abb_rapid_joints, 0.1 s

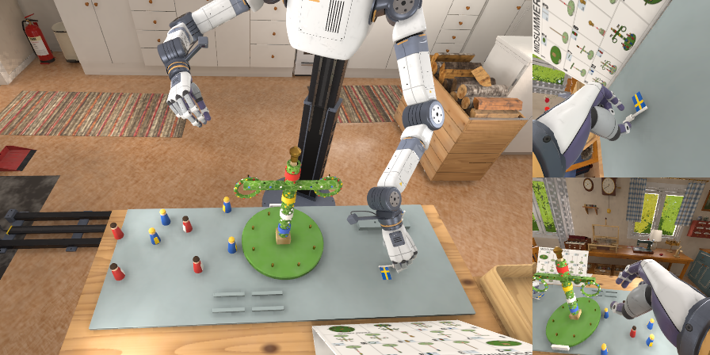R joints 43 52 -42 100 83 -36 18, 618 -161 394, 12 66 -74, 91 23 34, 36, tips 15 21 125, 24 72 125, 7 72 126, -10 40 66, -21 39 59. L joints 27 33 -35 61 -1 -63 52, 577 467 48, -20 31 -93, -84 -54 0, 14, tips 15 -26 124, 15 -67 126, 6 -43 72, -10 -40 66, -21 -39 59. Torso joints 913. Base. Camera 1176 273 891, -63 -27 -72, -43 90 4
T_ROB_R: MoveAbsJ [43.0,51.6,-42.1,100.0,83.1,-36.2,18.1], vmax, fine, tool0;
T_ROB_R: g_MoveTo 35.9;
T_ROB_R: Set_thumb [14.6,21.4,124.8];
T_ROB_R: Set_index [24.1,72.4,125.5];
T_ROB_R: Set_middle [6.6,72.3,125.6];
T_ROB_R: Set_ring [-10.2,40.2,65.9];
T_ROB_R: Set_little [-21.2,39.3,59.1];
T_ROB_L: MoveAbsJ [27.0,32.6,-35.1,60.5,-1.2,-62.9,51.8], vmax, fine, tool0;
T_ROB_L: g_MoveTo 14.5;
T_ROB_L: Set_thumb [14.8,-25.9,124.2];
T_ROB_L: Set_index [15.0,-67.4,125.7];
T_ROB_L: Set_middle [6.4,-43.4,71.6];
T_ROB_L: Set_ring [-9.6,-39.6,65.7];
T_ROB_L: Set_little [-21.3,-39.2,59.1];
Set_torso [912.8];
Set_base [0.0,0.0,0.0];

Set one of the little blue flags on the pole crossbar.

T_ROB_R: MoveAbsJ [42.9,51.6,-42.1,99.9,83.2,-36.2,18.0], vmax, fine, tool0;
T_ROB_R: g_MoveTo 35.8;
T_ROB_R: Set_index [24.1,72.4,125.4];
T_ROB_R: Set_middle [6.6,72.4,125.6];
T_ROB_R: Set_ring [-10.3,40.1,66.0];
T_ROB_R: Set_little [-21.0,39.8,58.4];
T_ROB_L: MoveAbsJ [27.9,31.6,-35.7,58.6,-2.4,-63.3,51.9], vmax, fine, tool0;
T_ROB_L: g_MoveTo 14.1;
T_ROB_L: Set_thumb [15.2,-26.0,124.3];
T_ROB_L: Set_index [14.8,-66.8,125.9];
T_ROB_L: Set_middle [6.4,-43.4,73.1];
T_ROB_L: Set_ring [-9.6,-39.7,65.9];
T_ROB_L: Set_little [-21.3,-39.1,59.1];
Set_base [0.0,-0.1,0.0];
